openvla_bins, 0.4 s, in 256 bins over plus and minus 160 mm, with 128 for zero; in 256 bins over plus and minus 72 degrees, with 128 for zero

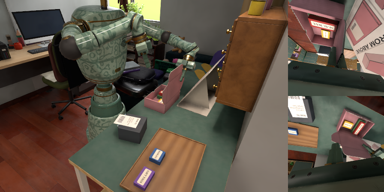R 20 -154 882, 30 82 49, 0 -52 86, 0. L 225 -104 1100, -38 92 -10, 84 30 -46, 3. Base. Camera 629, 2 -86 -52

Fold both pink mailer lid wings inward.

167 123 144 131 109 110 0 128 128 128 128 128 128 0 128 128 128
